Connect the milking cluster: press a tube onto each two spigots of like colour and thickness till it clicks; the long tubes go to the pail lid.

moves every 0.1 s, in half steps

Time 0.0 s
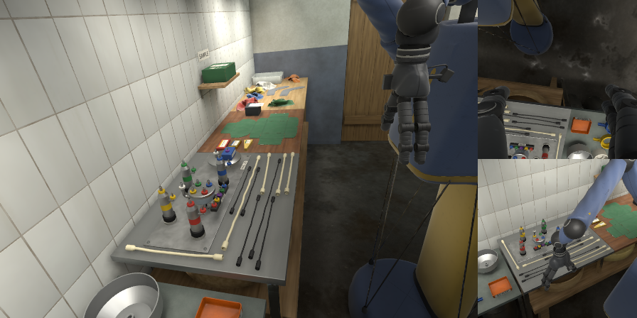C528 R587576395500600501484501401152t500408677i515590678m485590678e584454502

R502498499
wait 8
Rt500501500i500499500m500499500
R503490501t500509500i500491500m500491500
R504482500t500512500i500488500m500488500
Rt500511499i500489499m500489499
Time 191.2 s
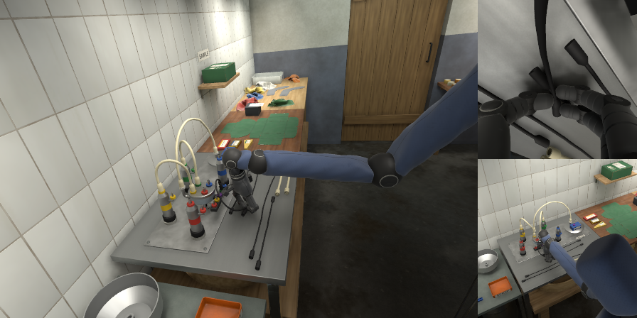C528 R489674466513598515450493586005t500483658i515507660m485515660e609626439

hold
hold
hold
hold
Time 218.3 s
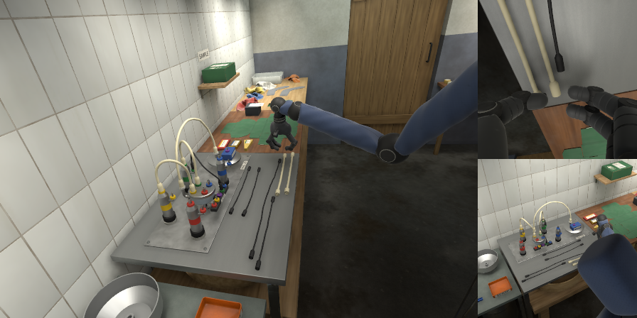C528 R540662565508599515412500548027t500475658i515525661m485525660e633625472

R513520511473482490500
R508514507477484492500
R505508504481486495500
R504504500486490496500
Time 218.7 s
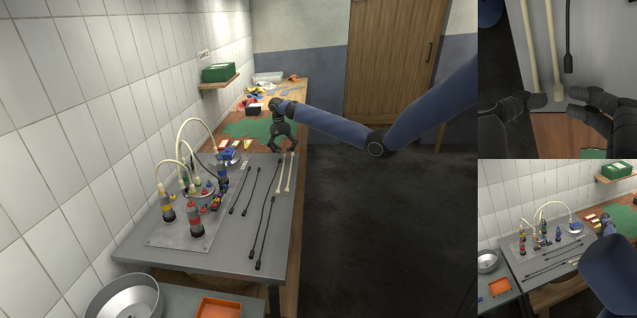C528 R541666567513599499408512537027t500475658i515525661m485525660e623619474

R503500498
R502496499
hold
hold
R502498496503500501500
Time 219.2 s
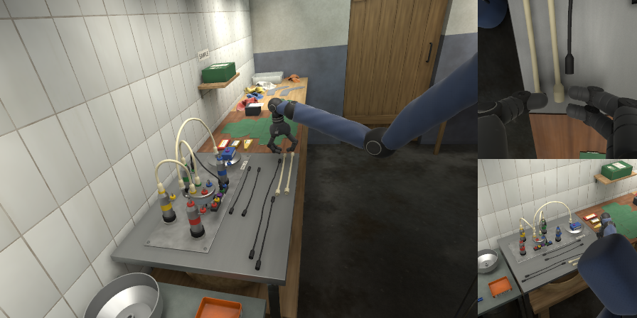C528 R541666567513599498408513536027t500475658i515525661m485525660e622618474

R501508493510500506500
R499516487517498509500
R500520484520498511500
R499520487518498511500
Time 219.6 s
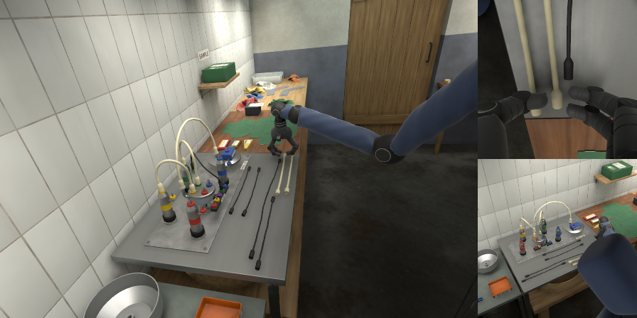C528 R541669565508599508407504536027t500475658i515525661m485525660e629624471

R501526495510498506500
R503528501504500502500
R502524503
R503518501
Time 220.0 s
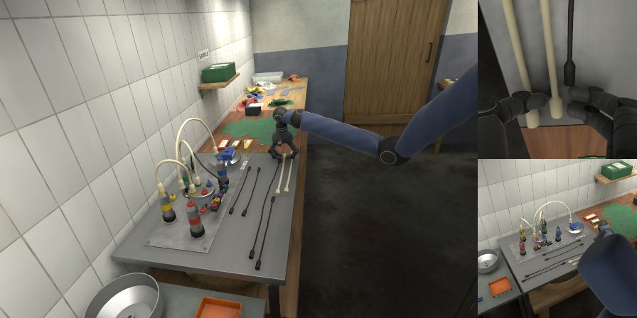C528 R541675565505599513407500536028t500474658i515524660m485525660e633626470

R503508498
R503504498t500505501i500495500m500495500
R502502499
R502500499t500500501i500495500m500495500
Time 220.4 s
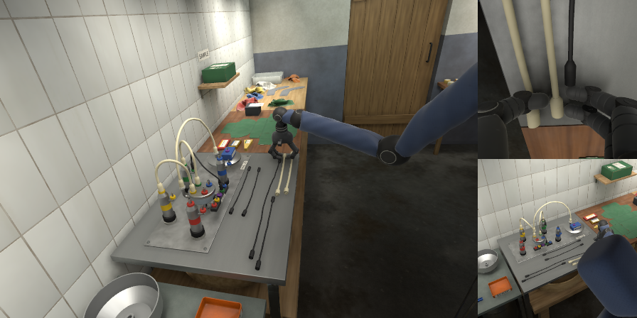C528 R541675565506599513407501536021t500477659i515520660m485521660e633626470

Rt500499500i500495500m500495500
R502500499i500495500m500495500
R503498498i500495500m500495500
Rt500500501i500499500m500498500
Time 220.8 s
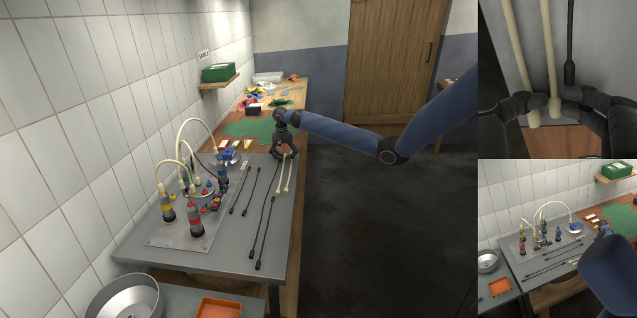C528 R541675565506599513407501536017t500475658i515515660m485515660e633626470

R503498498t500503500i500499500m500499499
Rt500506499i500498499m500497498
Rt500507498i500496498m500496498
Rt500506498
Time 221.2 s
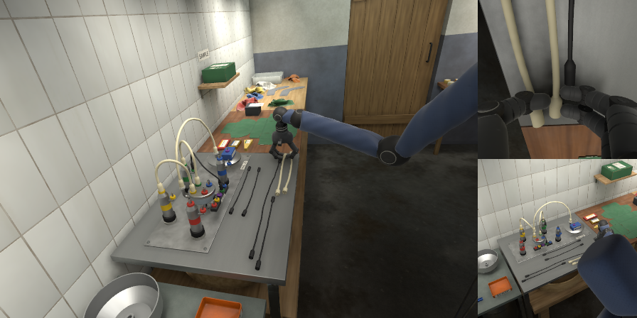C528 R541674565506599513407501536012t500479658i515513659m485515660e633626470

R502498499m500495498
hold
Rt500505499i500498500
hold
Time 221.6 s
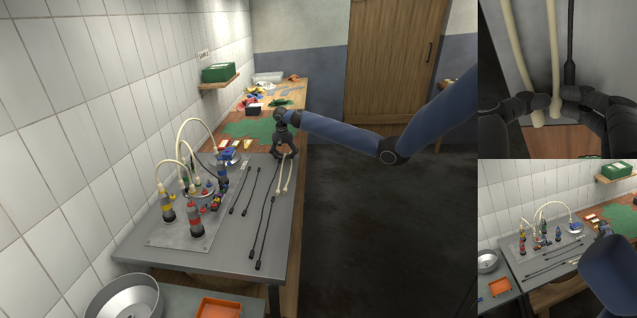C528 R541674565505599513407501536012t500480658i515512659m485515660e633626470

Ri500497499m500495498
Rm500494498
Rt500505498
hold
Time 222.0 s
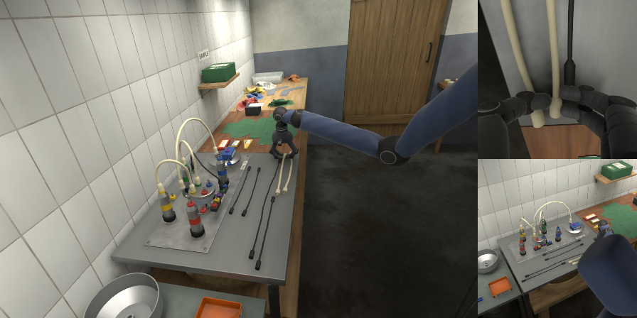C528 R541674565505599513407500536011t500480658i515512659m485515660e633626470

hold
R502496499
R501498497t500502499i500502500m500499499
Rt500497500i500509500m500506499
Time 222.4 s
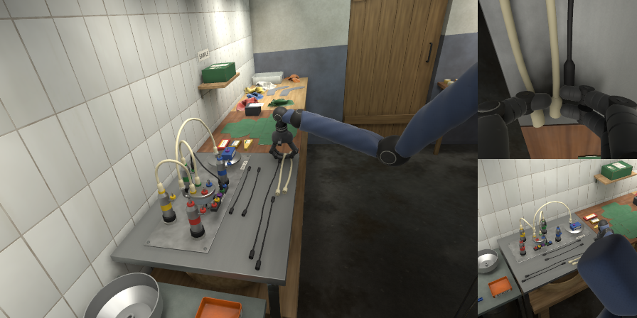C528 R541674565505599513407500536012t500480658i515513659m485516661e633626470

Rt500494501i500512501m500509500
Rt500494502m500509500
Rt500494501m500505500
hold
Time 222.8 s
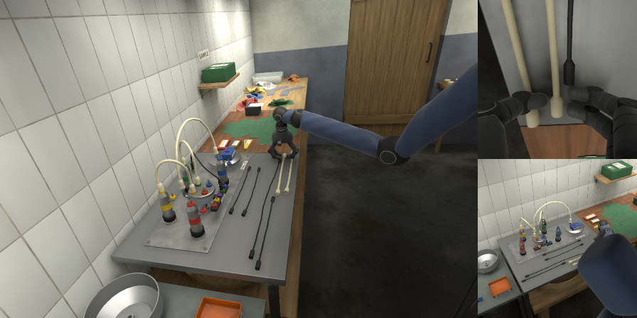C528 R541674565505599513407500536027t500475658i515524660m485525660e633626470

Rt500497501
hold
R502496496t500498501
R502494496
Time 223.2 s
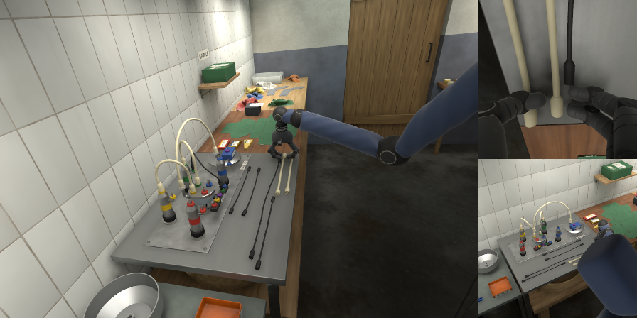C528 R541674565505599513407500536030t500472659i515524660m485525660e633626470

R502492496
R501488495t500500501
R501478495
R501470495t500501500
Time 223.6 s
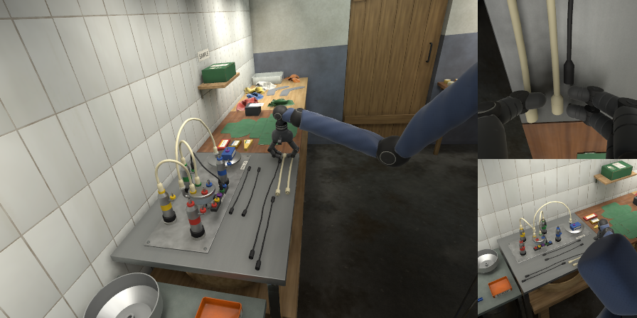C528 R541672564505599513407500536030t500472659i515524660m485525660e633626469

R501464495t500502499
R500468496
R501480497
hold
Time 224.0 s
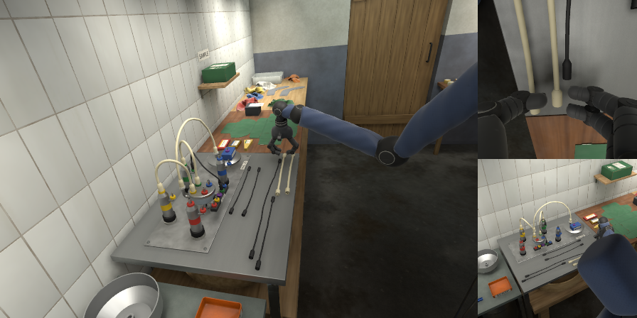C528 R540667564505599513407500536028t500474659i515524660m485525660e631626469

R503496498
hold
hold
hold
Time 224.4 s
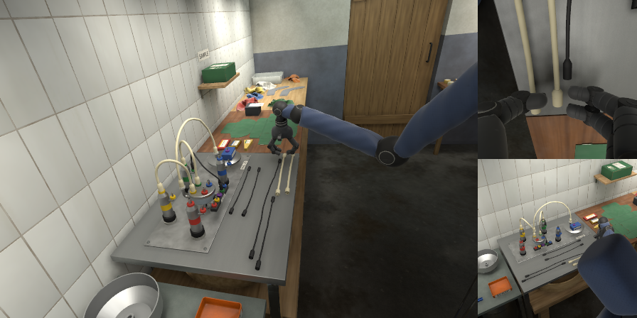C528 R540667564505599513407500536028t500474659i515524660m485525660e631626469

hold
hold
hold
hold
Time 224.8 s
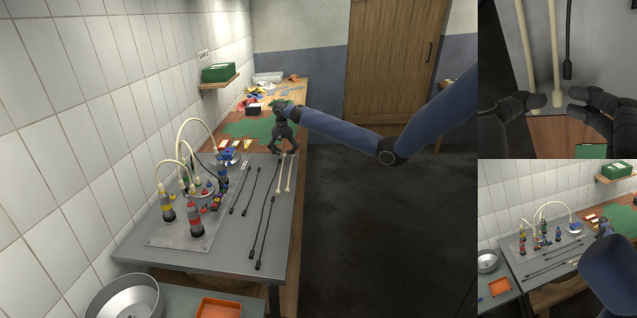C528 R540667564505599513407500536028t500474659i515524660m485525660e631626469

R502500499500496500500
R500514500500486500500
R499526503500482500500
R501532502500488500500
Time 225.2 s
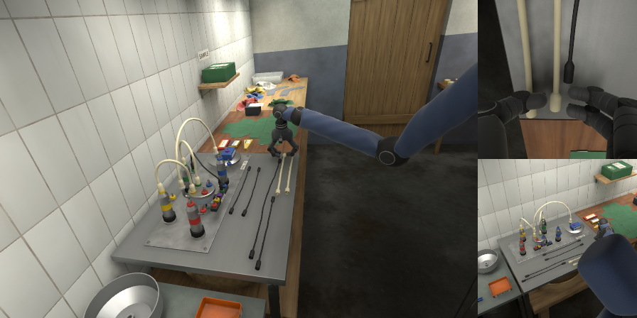C528 R540671564504599513404501527028t500474659i515524660m485525660e632626469

R504530502
R504524500
R503516501501500502500
R502508499
